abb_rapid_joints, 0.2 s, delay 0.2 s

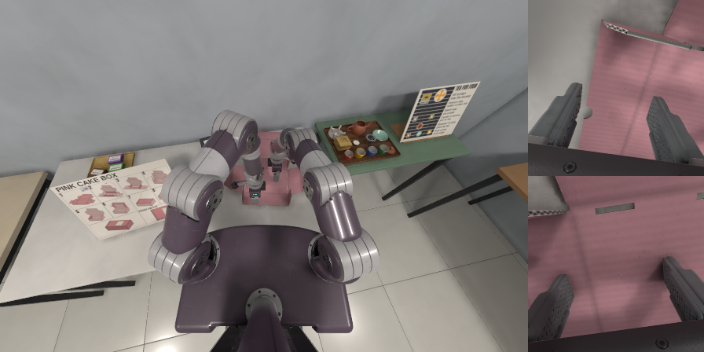R joints -15 68 22 58 0 32 -76, 524 -65 15, 0 0 -100, -100 -1 0, 93. L joints -26 44 29 100 -4 7 -59, 363 40 63, 0 1 -100, 100 1 0, 68. Torso joints 782. Base. Head 0 60. Camera 7 0 861, 50 0 -87, 0 -100 0
T_ROB_R: MoveAbsJ [-15.0,68.2,22.1,57.5,0.1,32.2,-75.5], vmax, fine, tool0;
T_ROB_R: g_MoveTo 92.6;
T_ROB_L: MoveAbsJ [-26.5,44.2,29.1,100.0,-3.8,7.2,-59.3], vmax, fine, tool0;
T_ROB_L: g_MoveTo 68.0;
Set_torso [782.0];
Set_base [0.0,0.0,0.0];
Set_head [0.0,59.9];

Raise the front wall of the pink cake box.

T_ROB_R: MoveAbsJ [-14.9,69.3,22.2,57.0,0.1,31.7,-75.6], vmax, fine, tool0;
T_ROB_R: g_MoveTo 94.0;
T_ROB_L: MoveAbsJ [-31.2,49.6,29.9,95.6,-2.3,5.1,-56.1], vmax, fine, tool0;
Set_base [-0.2,-0.1,0.0];
